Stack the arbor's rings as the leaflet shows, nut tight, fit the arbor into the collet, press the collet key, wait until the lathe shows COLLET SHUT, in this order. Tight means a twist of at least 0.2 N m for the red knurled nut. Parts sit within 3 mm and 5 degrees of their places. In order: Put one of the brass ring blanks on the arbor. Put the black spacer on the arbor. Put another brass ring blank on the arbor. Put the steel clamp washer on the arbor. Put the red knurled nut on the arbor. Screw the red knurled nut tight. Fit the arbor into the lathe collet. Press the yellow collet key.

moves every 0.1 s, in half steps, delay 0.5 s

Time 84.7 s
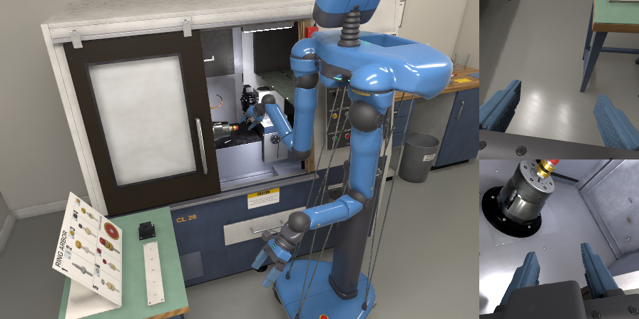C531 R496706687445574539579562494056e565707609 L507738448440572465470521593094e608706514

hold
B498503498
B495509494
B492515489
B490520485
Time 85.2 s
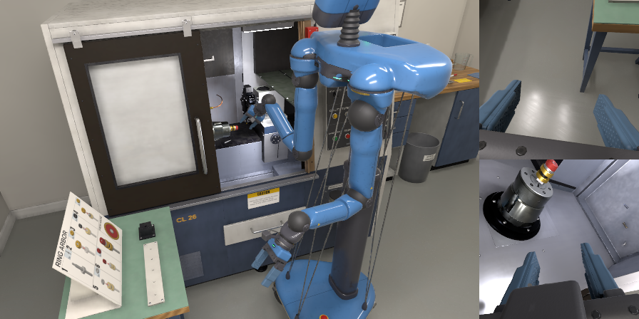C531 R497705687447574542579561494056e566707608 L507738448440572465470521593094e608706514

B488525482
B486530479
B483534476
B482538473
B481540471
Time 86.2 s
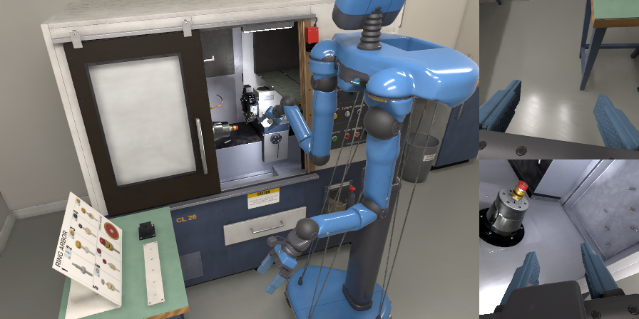C531 R526705680452574547578560486056e587707595 L511738442437572471480521596094e618706497

B480542469
B481540471
B482537473
B483534476
B485530479
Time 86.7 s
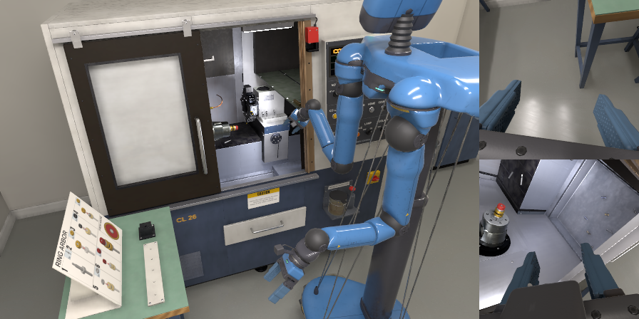C531 R559705668458574553576561476056e608707576 L515737433434572479492521597094e628706475

B488525482
B491519485
B493514489
B495509494
hold
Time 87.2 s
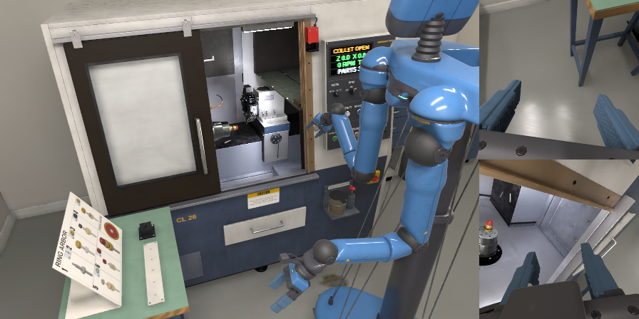C531 R587704654463574557573561468056e626707558 L517738426432572486502521598094e634706455

hold
R502500505501500498460
R514494518509496495460
R528486531519492489460
R545478545526492481500
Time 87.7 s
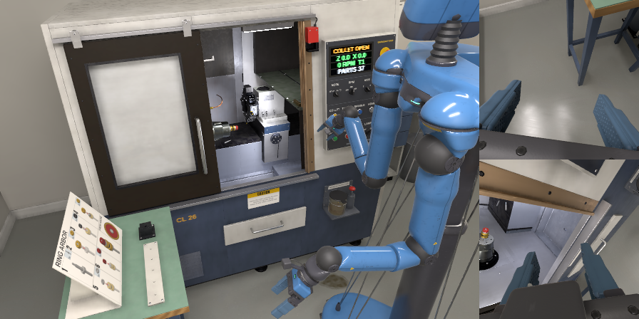C531 R599704647466574559571561465056e633707548 L518738422431572490507521598094e636706445

R560474557532490475500
R567472560533490471460
R570470557532492469471
R571470551531494466500
R568470543529496467500
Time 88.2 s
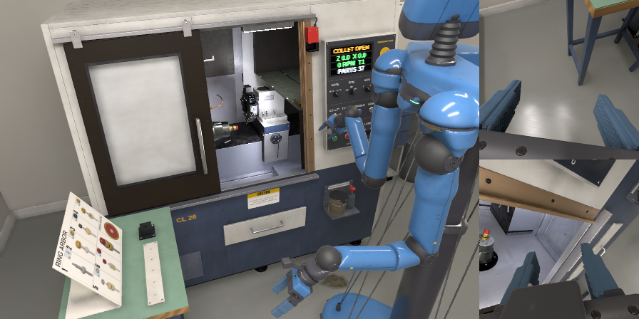C531 R602703651468571563575560471056e633707549 L518738422431572490507521597094e636706445

R554476530521498474500
R540482519513500482500
R520490509507500490500
hold
hold
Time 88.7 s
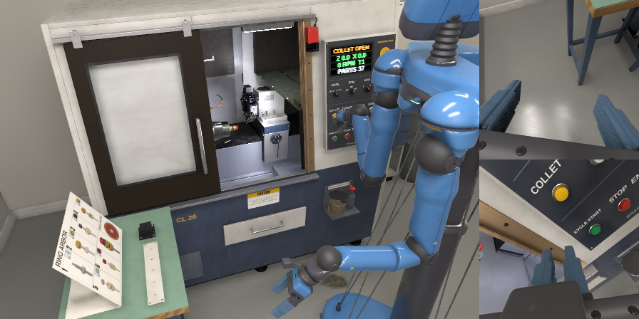C531 R620696666479557580591542494015e633707553 L518737422431572490507521597094e636706445

R500500500
hold
R498508510
R495524529
R492536545
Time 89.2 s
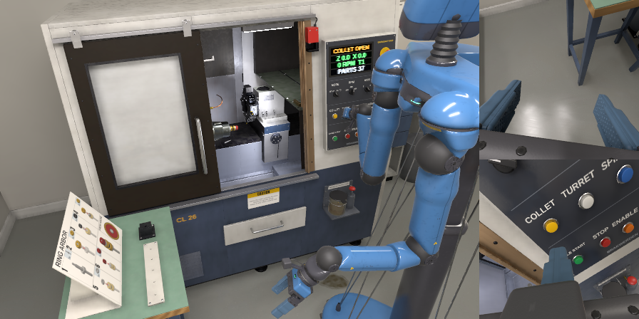C531 R629692671486550585596528500000e633707554 L518738422431572490507521597094e636706445

R489538557
R487532556
R488518545
R490508531
R492504521
R493502519
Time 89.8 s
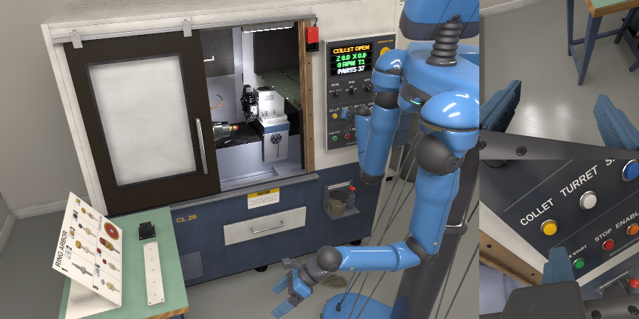C531 R628696677486550585596529500000e633706557 L518738422431572490507521598094e636706445

R493504519
R495502515
hold
hold
hold
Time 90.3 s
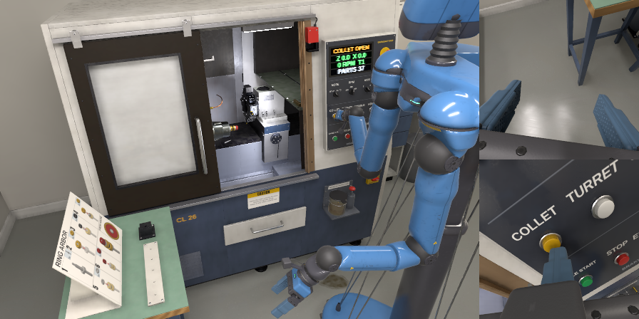C531 R625702688486550585596529499000e633705565 L518738422431572490507521597094e636706445

R505496485
R513490462503498499500
R522474444505496498500
R527454433511492496540
R531428435522488491540
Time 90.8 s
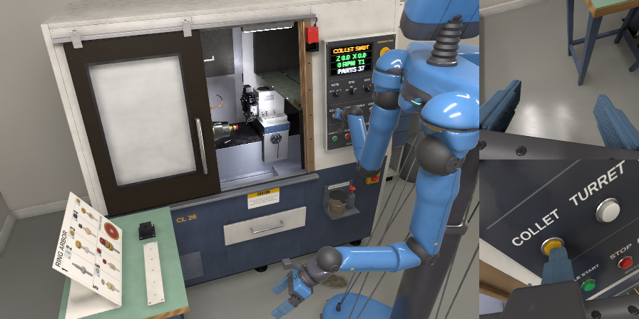C531 R624702690486550585596528499000e633705567 L518738422431572490507521598094e636706445

R529410443529484485540
R523402451533482482540
R518404458535484481540
R513420467530488483540
R508442477522492486540
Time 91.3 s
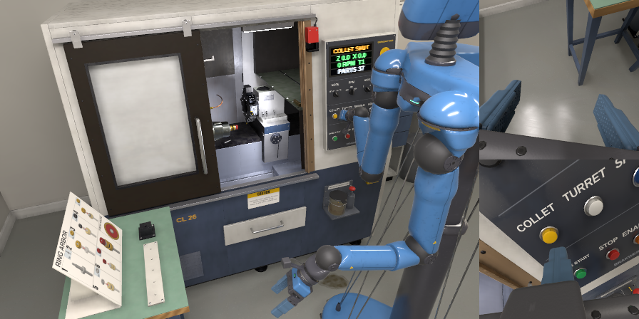C531 R628696679484547587596527504000e633706557 L518737422431572490507521597094e636706445

R504470486512496493532
R503490495505498498500
R500498500
hold
hold
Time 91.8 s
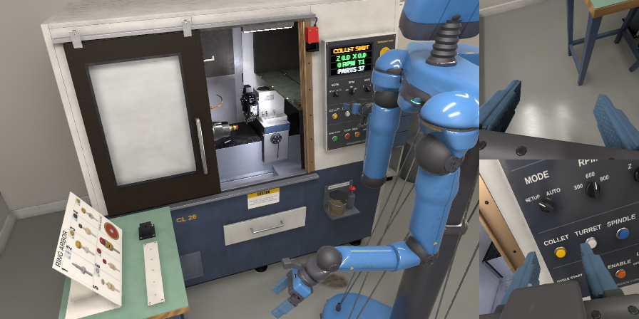C531 R634672666476523594597507523062e632707549 L518738422431572490507521597094e636706445

hold
hold
hold
hold
R500502500
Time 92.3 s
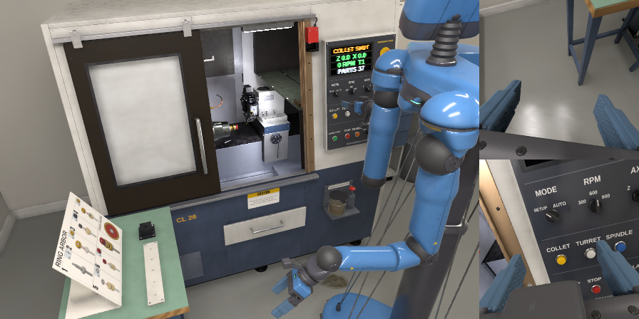C531 R635668664474518595597503525094e632707548 L518738422431572490507521597094e636706445

hold
R500500500
hold
hold
hold
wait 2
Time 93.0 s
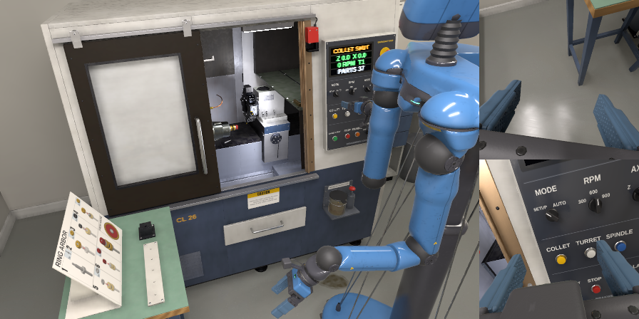C531 R635668664474518595597503525094e632707548 L518738422431572490507521597094e636706445

hold
hold
hold
hold
hold
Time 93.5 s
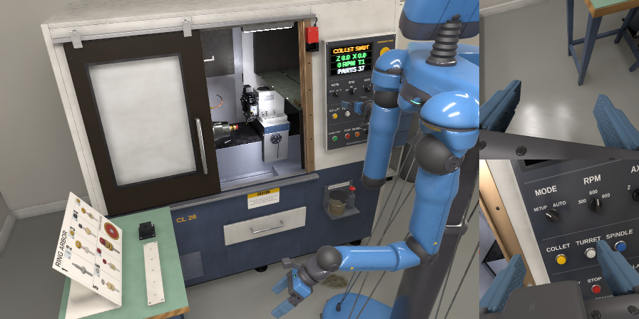C531 R635668664475518595597503525094e632707548 L518738422431572490507521597094e636706445

hold
hold
hold
hold
hold
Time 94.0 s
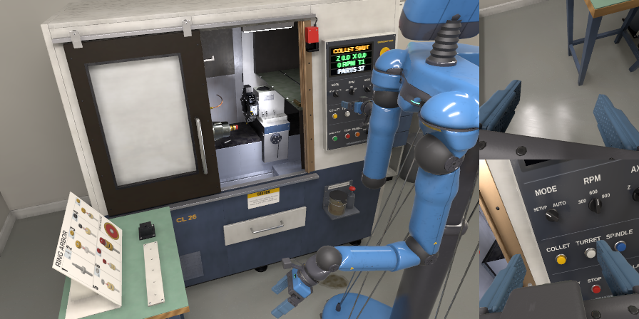C531 R635668664475518595597503525094e632707548 L518738422431572490507521597094e636706445

done
